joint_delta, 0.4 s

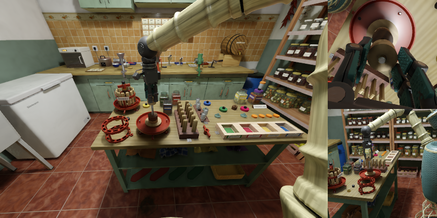R joints 153 15 39 101 -30 -68 121, 668 -31 223, -1 0 -100, 97 23 -1, 45. Torso joints 400. Base. Head -9 33. Camera 138 -15 488, 83 -13 -54, -16 -99 0

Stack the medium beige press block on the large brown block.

R475493484536479562515489 B500500500
